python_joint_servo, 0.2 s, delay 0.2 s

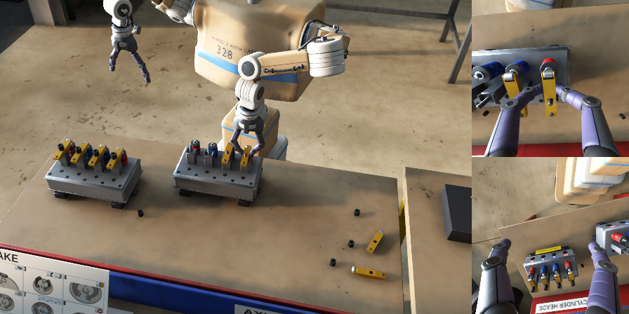R joints 143 43 -116 119 -83 37 69, 324 -307 298, 0 0 -100, 0 100 0, 126, tips 0 -74 146, 0 74 147. L joints 116 18 -111 113 -68 15 109, 351 154 161, 2 0 -100, -25 97 -1, 14, tips 0 14 146, 0 -16 146. Torso joints 505. Base. Camera 1321 622 1142, -65 -34 -68, -47 88 1
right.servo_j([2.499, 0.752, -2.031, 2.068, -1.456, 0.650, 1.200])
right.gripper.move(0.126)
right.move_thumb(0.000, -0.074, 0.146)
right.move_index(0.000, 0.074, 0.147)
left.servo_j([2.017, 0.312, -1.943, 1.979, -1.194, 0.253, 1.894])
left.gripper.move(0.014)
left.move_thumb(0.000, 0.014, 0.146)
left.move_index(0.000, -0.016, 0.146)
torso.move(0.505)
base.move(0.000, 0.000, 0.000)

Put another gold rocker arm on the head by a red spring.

left.servo_j([2.017, 0.312, -1.944, 1.978, -1.194, 0.253, 1.894])
left.gripper.move(0.027)
left.move_thumb(0.000, 0.023, 0.146)
left.move_index(0.000, -0.024, 0.147)
